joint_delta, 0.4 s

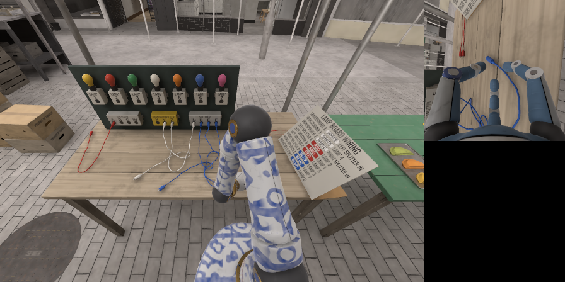R joints -13 43 13 141 -118 66 0, 465 -19 69, 64 -53 -55, -42 36 -83, 35, tips 0 -26 147, 22 13 146, -22 13 146. Torso joints 569. Base. Head 0 46. Camera 21 151 775, 70 0 -72, 0 -100 0

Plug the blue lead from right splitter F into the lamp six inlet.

R550493476528315493499501t500499500i500500500m500501500 B500500500
